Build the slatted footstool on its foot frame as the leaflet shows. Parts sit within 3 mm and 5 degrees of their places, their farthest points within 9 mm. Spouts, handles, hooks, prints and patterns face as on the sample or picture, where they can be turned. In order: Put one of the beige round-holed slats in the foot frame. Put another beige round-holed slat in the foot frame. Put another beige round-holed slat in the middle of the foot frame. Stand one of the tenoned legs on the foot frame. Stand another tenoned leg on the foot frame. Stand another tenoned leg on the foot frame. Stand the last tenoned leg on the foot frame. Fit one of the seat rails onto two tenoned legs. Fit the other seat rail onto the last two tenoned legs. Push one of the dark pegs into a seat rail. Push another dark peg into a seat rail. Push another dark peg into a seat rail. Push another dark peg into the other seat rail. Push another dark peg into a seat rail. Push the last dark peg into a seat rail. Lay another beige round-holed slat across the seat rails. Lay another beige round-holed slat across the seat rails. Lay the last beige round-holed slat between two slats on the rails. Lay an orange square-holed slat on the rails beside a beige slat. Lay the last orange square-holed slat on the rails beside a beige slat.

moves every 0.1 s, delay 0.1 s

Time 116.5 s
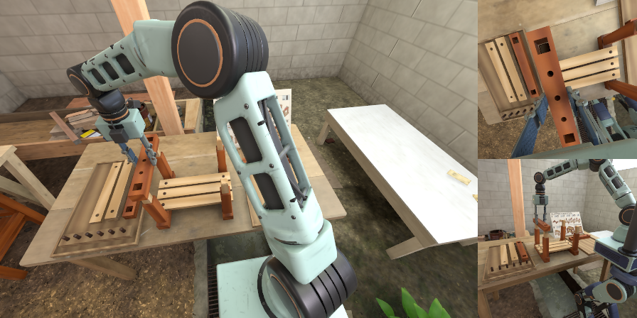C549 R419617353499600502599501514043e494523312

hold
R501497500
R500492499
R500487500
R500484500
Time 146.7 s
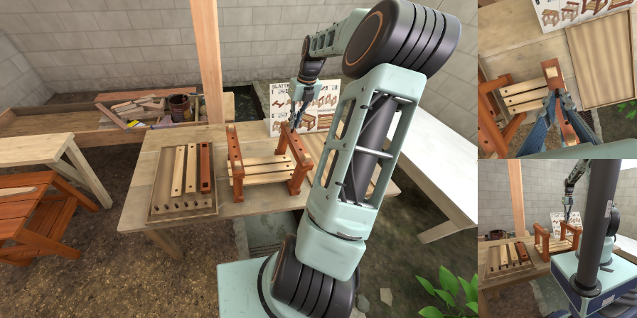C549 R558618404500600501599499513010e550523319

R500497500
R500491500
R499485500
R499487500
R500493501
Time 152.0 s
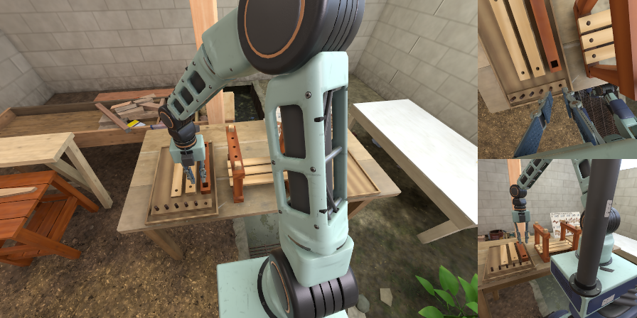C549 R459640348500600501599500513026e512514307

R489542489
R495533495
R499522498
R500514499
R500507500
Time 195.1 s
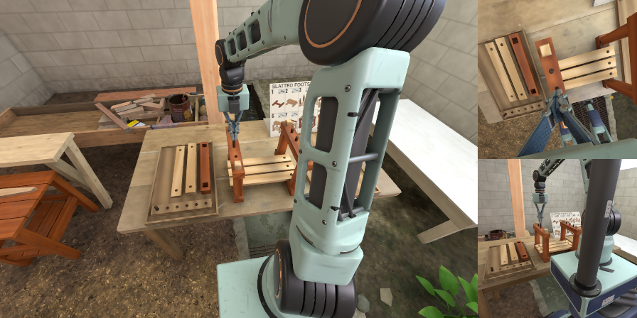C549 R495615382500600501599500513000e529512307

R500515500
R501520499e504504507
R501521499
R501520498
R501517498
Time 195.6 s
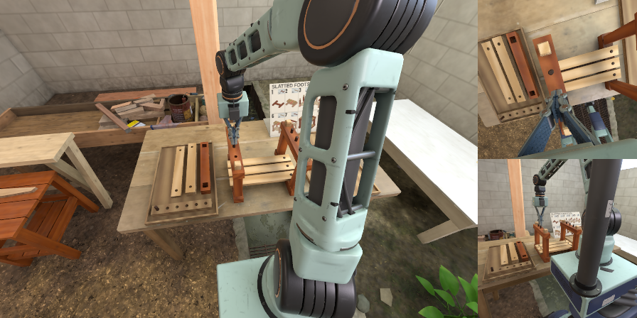C549 R495620382500600502599500513000e529513309

R502516498
hold
hold
R501509499
R500501499
R498493498
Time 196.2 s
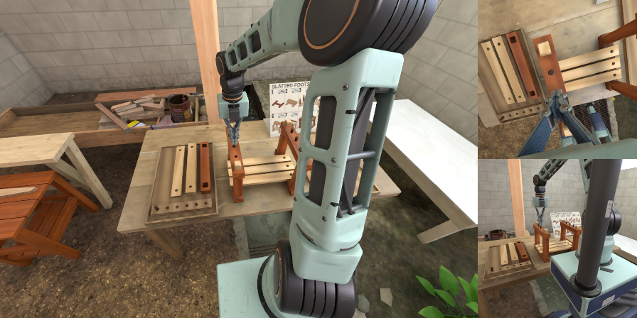C549 R495620382500600502599500513000e530513309

R493485496
R480488489
R466498481500500500526
R458509476
R455515475
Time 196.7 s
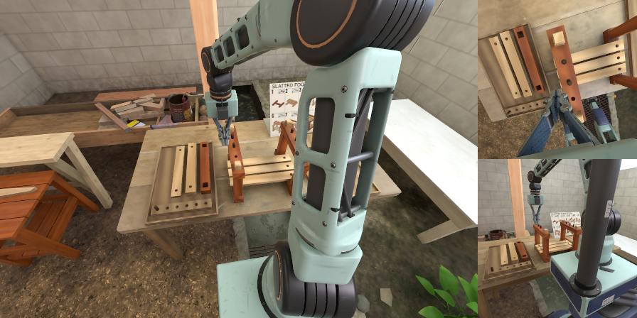C549 R484617375500600501599500513005e527512306

R454520475
R455522475
R456524475
R457524476
R458524477
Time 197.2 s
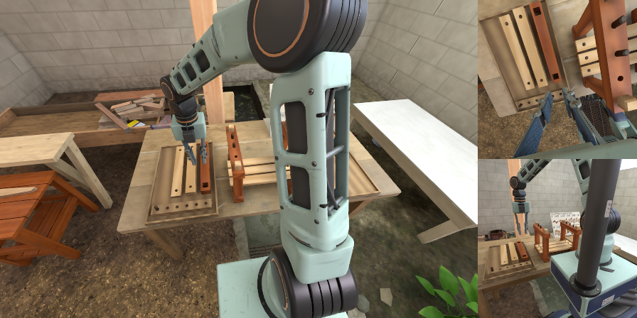C549 R460628362501600501599499513026e516514309

R457526476e477514513
R458527476
R458527477
R458527477
R458528477500500501500
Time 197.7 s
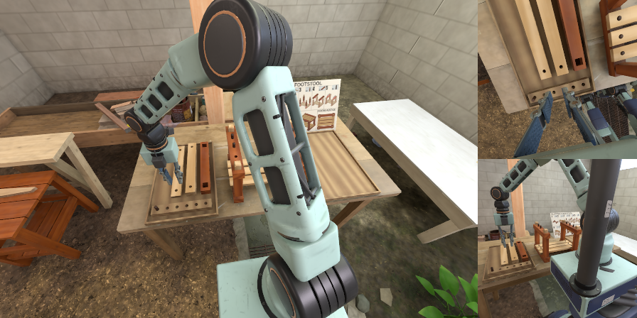C549 R436643349500600501599500513026e501522315

R459529477
R462528479
R469524483
R478520487
R488516493
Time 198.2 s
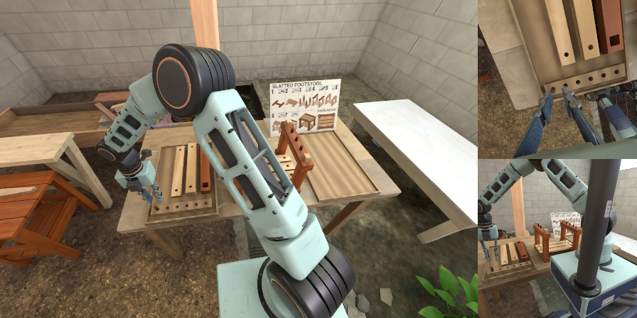C549 R416657338500600500599500513026e483534317

R495512498
R499506500
hold
R501500500
hold
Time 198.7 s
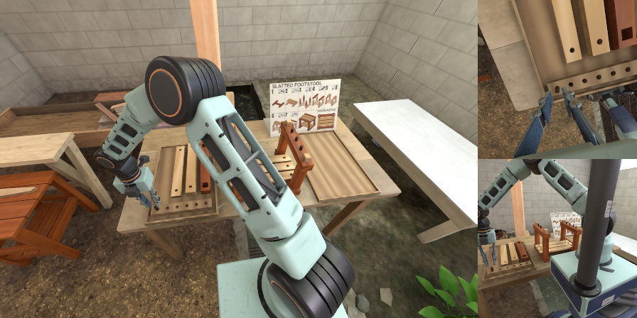C549 R414662337499600500599501513026e479537317

hold
hold
R500506500
R500512501
R500515501
R500515500
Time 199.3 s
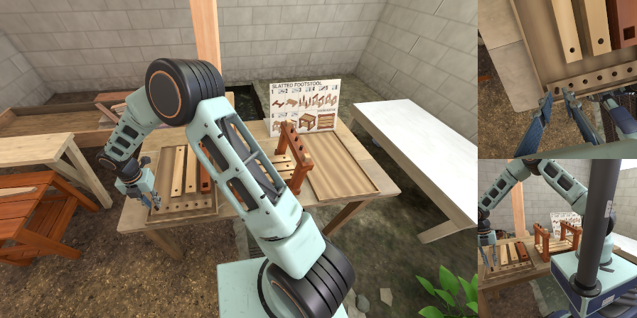C549 R414664337499600500599501513026e479538317

R500511500
R500505500
R500501500
R500500500500500500474
hold
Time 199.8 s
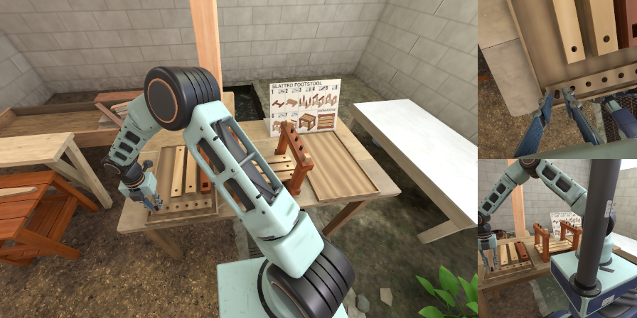C549 R414669337499600500599501513026e477541318

R500500500
hold
hold
hold
hold
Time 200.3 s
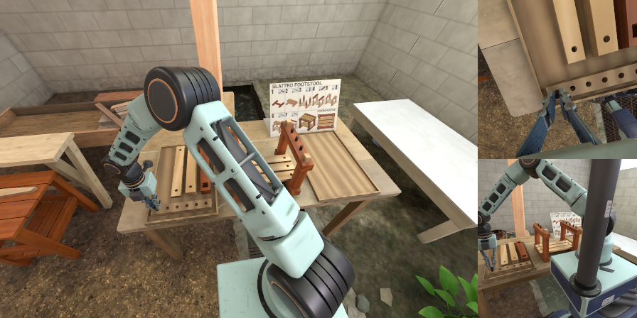C549 R414669337499600500599501513010e477541318

hold
R500490500
R501479500
R507472503
R516471506e522481499
R527469510
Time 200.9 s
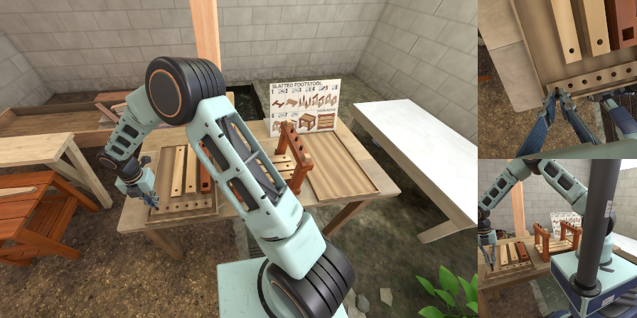C549 R415661338499600501599501513010e480536317

R535469514
R538469515
R539470515
R541471516
R541472515
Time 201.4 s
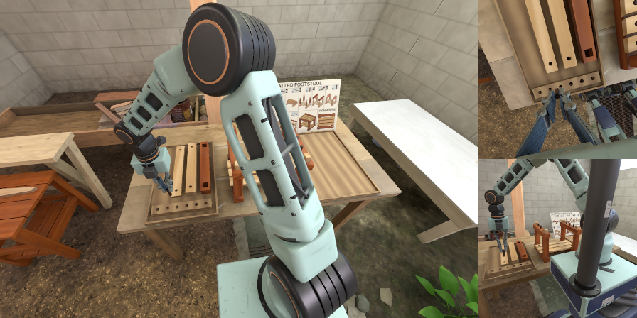C549 R434644345499600501599501513010e498522314

R542473516
R542473516
R543474517
R543474517
R544475517
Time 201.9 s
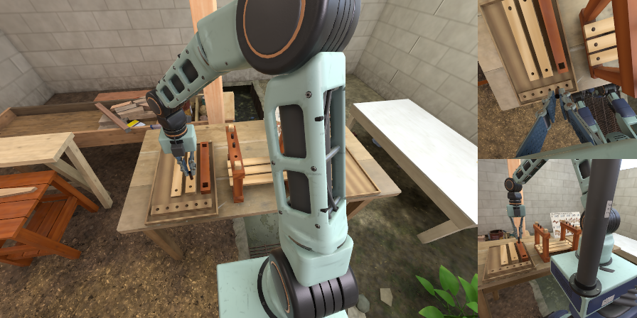C549 R457629353499600501599501513010e514513305

R542476516e521491486
R543477517
R545478517
R544480517
R541484517
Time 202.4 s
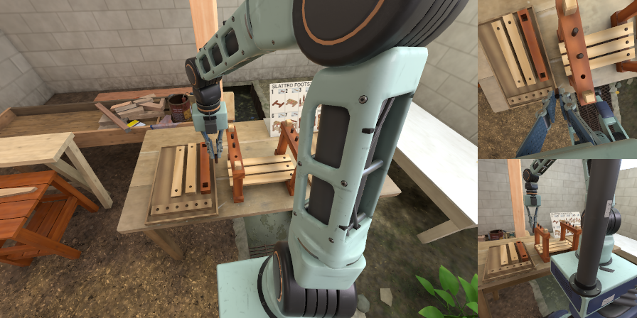C549 R481616362499600501599500513010e525508296

R533492513
R523500509
R512507505
R504510502
hold
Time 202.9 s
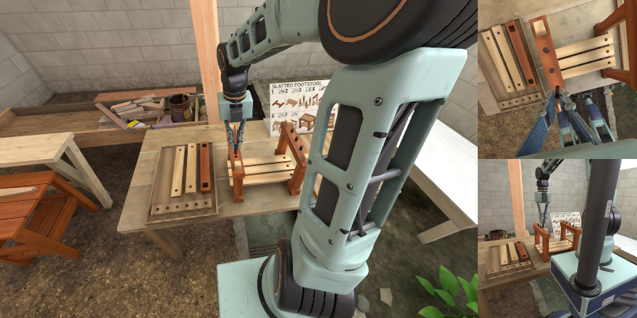C549 R497613368500600501599500513010e529507295

R499502499
hold
hold
hold
R500505500
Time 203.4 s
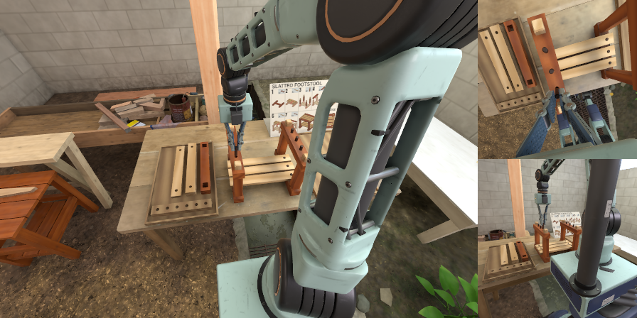C549 R497615368500600501599500513010e529507295

R499509500
R499511500
R500510500
hold
R500509500
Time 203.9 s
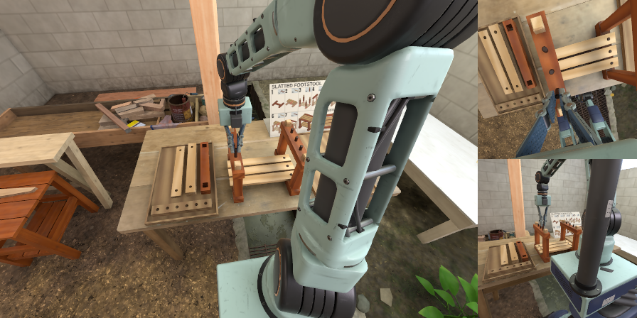C549 R496618369500600501599500513011e529508297

hold
hold
R500503500500500500510
R500500500500500500509
R500499500
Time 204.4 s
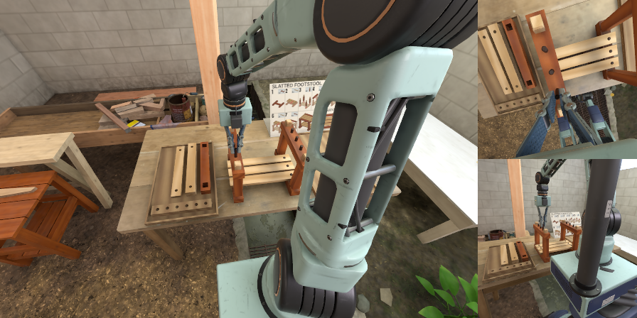C549 R497618368500600501599500513015e529508297

R500496500
R500491500
R500486500
R500488500
R500494500
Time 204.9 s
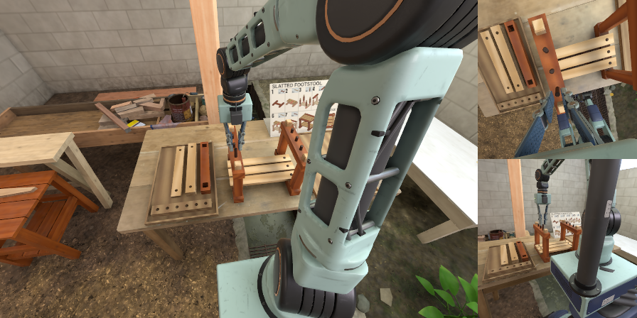C549 R497614368500600501599500513020e529507295

hold
hold
R500500500500500500480
hold
hold
hold
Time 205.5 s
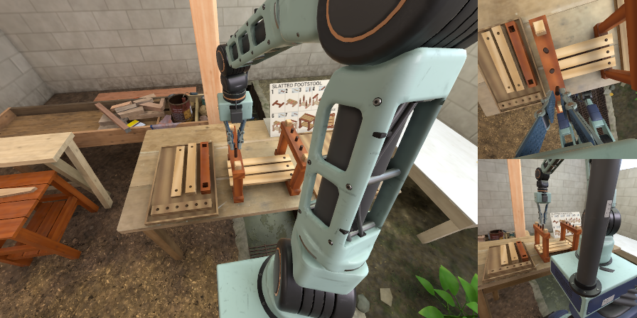C549 R497613368500600501599500513008e529507294

R500501500
R500506500
R500512499
R500516499
R500519499
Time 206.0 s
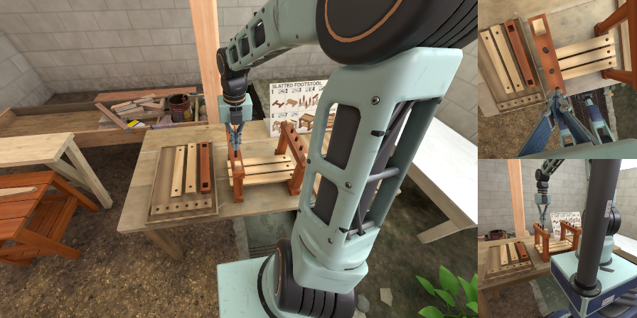C549 R497615368500600502599500513000e529507295

R500524499
R501520499
R502517498
R501516498
hold
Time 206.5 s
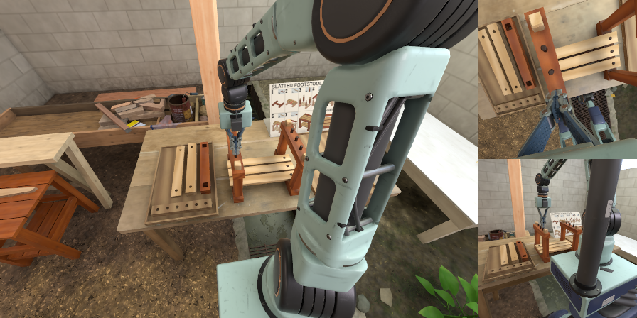C549 R497620369500600502599500513000e529508298

hold
R501508499
R500502500
R497494501
R492487503
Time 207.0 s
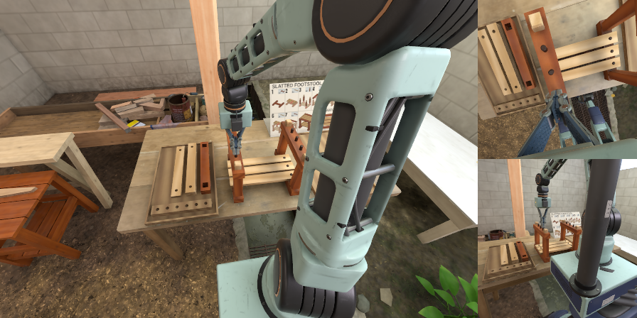C549 R497620368500600502599500513000e529508297

R480487509
R467494517500500500540
R459507521500500500540
R458516521500500500540
R458522520500500500540
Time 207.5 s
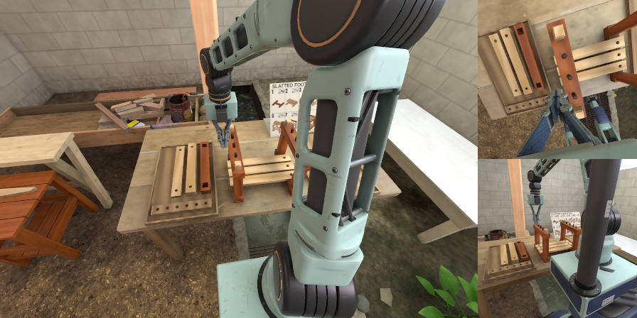C549 R484617375500600501599500513005e525512305

R461526519500500500536e483525535
R462531518
R465533517
R465535517
R467536516
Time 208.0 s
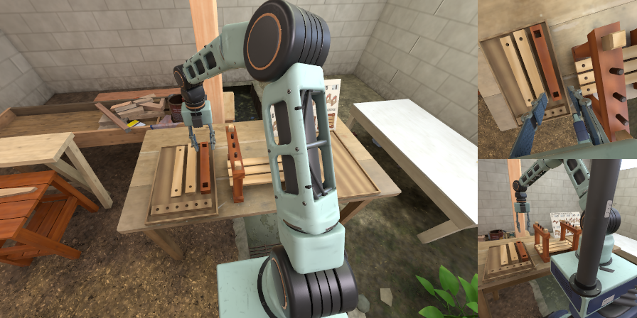C549 R462632385501600500599499513053e514526324

R469539516
R471540515
R474540514501499501500
R476538512
R481533509
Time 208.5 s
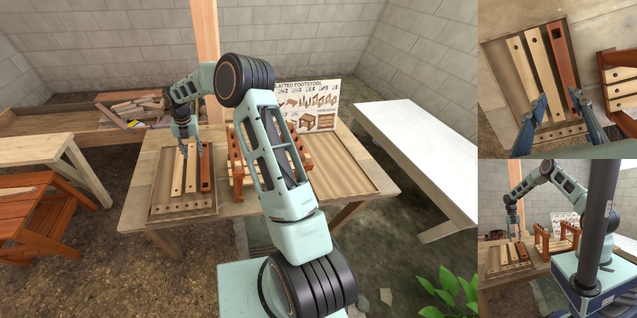C549 R446653393500600500599500513052e500545336

R488525506
R494517504
R498511502
R500506500
hold
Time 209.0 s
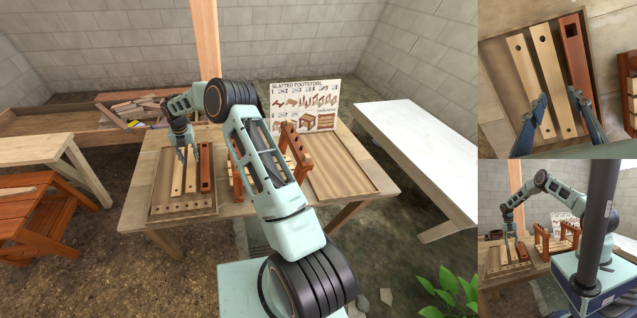C549 R440665396500600500599500513052e494556340

hold
hold
hold
R500505501
R501511501501501500500
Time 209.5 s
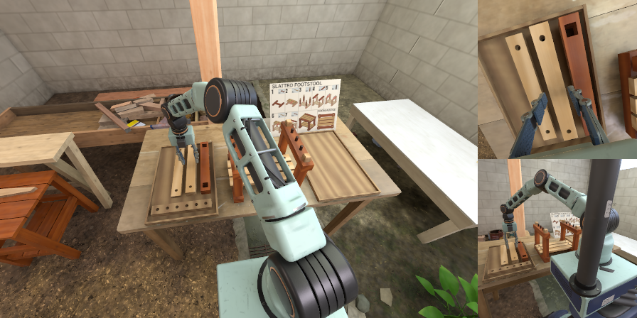C549 R440666396499600500599500513052e494556340

R501515500
R500515499
R500511500
R499505500
hold
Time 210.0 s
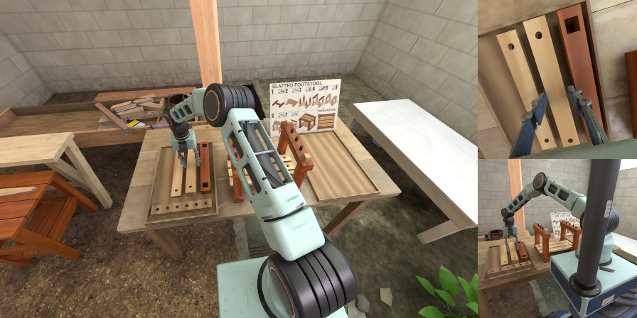C549 R440673396500600501599500513053e493559341

hold
R500500500500500500460
R500500500500500500460
R500500500500500500460
R500500500500500501460
R500500500500500500490
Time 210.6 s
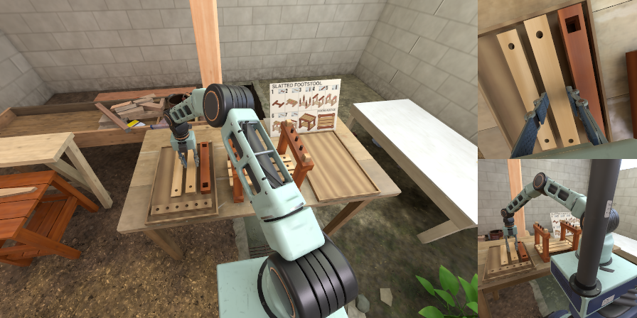C549 R440673396500600501599500513043e493559341

R500500500500500500490
R500500500500500500490
hold
hold
hold
hold
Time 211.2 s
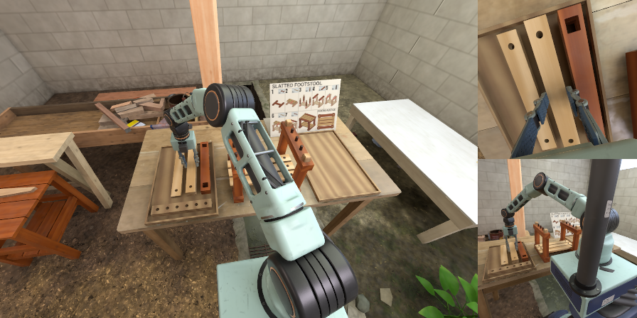C549 R440673396499600501599500513043e493559341

R500487500
R500473500500502500500
R502460502500507500500e508480494
R506454502499512500500
R509451504499516500500
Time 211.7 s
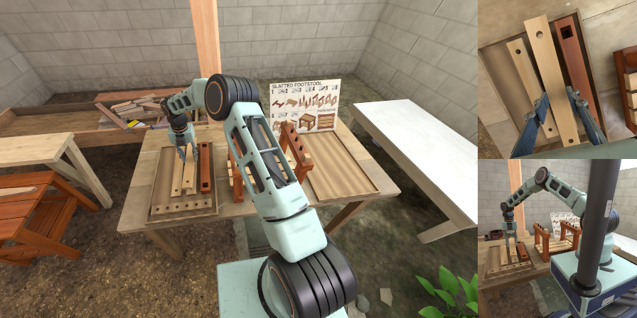C549 R441660397499600501600501505043e495553339

R511453505500518500500
R514456506500519499500
R518457507500519499500
R521459508500518500500
R525460509500518500500
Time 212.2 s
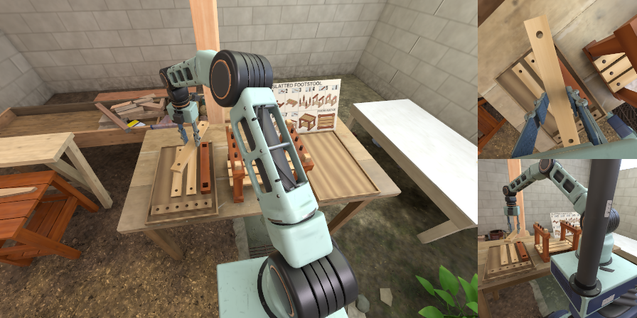C549 R449635400500600501596501471043e500541333

R529464509499518500500
R533466509499519500500
R537471508500519500500
R538475507500518499500
R541478506500518499500e520488493
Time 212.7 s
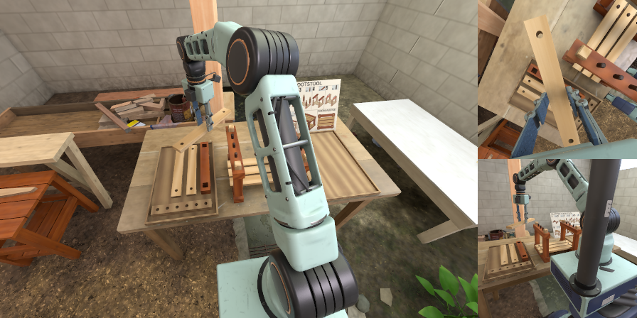C549 R466617404499600501580501439043e508532328

R543481505500519500500
R545485502500519500500
R547487500500519500500
R546491499499518500500
R546494498499518500500
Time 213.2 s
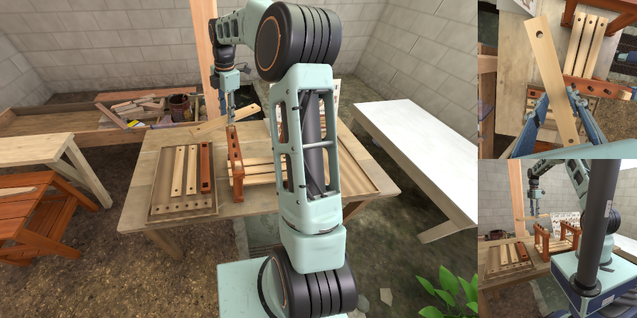C549 R491608405499600501553501415043e518524323

R547497496500519499500
R547499493500519499500
R548503490500517499500
R547507490500516500500
R538511490500511500500
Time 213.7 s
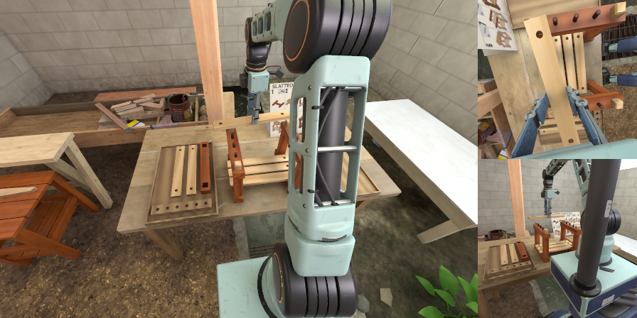C549 R517608402500600501522501402043e527519317

R526513492499506499500
R513513496
R504511499
R500506500
hold
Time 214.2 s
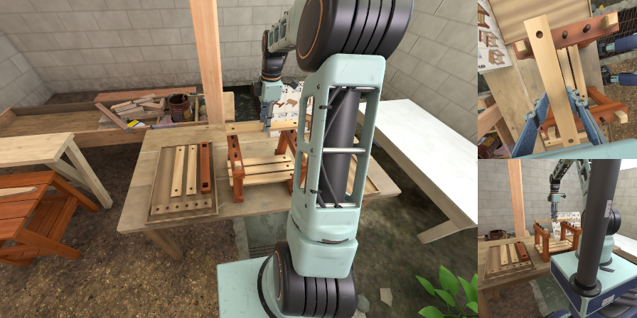C549 R526615399500600500513500401043e530517315

hold
hold
hold
R498504499501500501500
R497509498
R498511499
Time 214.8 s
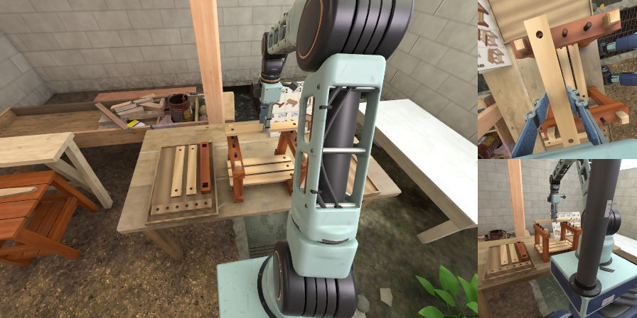C549 R526616399500600501514501401043e530517315

R499511500
R499512500
R499513500
R499509499
hold
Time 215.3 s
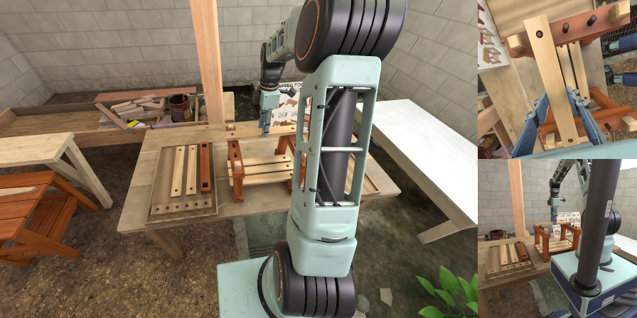C549 R525622399500600501514501401043e530518317

hold
hold
R500500500500500500500
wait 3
R499500500500500500510
R499500500500500500507
hold
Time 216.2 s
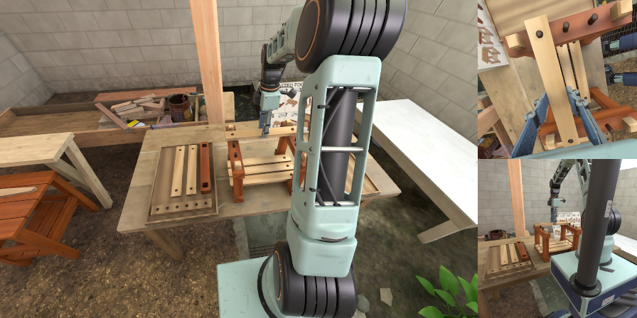C549 R525622399499600501514501401047e530518317

hold
R501497500
R500489500
R495485499
R483489497
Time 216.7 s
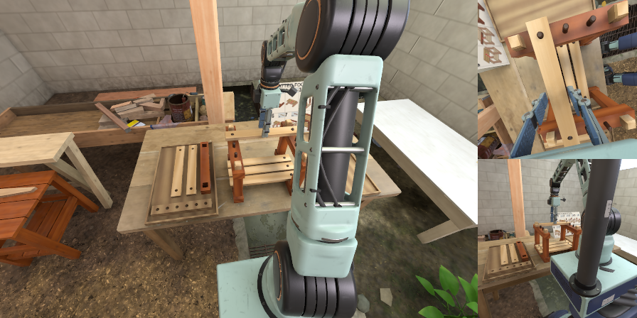C549 R525619399499600501514501401050e530518316

R469496495500500500466
R456499494
R453500493
R460501494
R474500496
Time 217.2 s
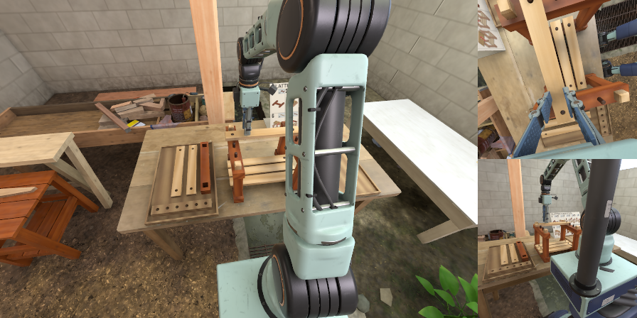C549 R505617396499600501514501401023e524517314

R488500498500500500500
R497502499
R501509500
R501514500
R500515499
